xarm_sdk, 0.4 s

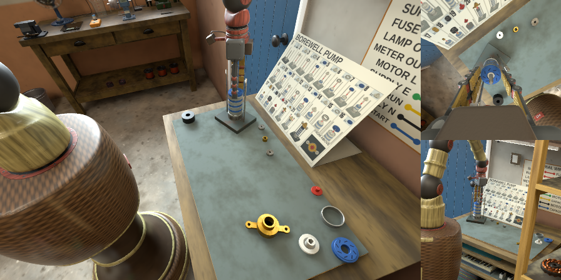R 636 -86 160, 0 0 -100, -76 -65 0, 52. Base. Camera 218 -561 555, 36 59 -72, 81 -58 -8
arm.set_servo_cartesian([635.6, -86.2, 159.7, -179.8, -0.2, -49.8])
arm.set_gripper_position(334)
base.move(0.0, 0.0, 0.0)

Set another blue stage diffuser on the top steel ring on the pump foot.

arm.set_servo_cartesian([636.0, -86.7, 159.1, -179.8, -0.1, -49.8])
arm.set_gripper_position(419)
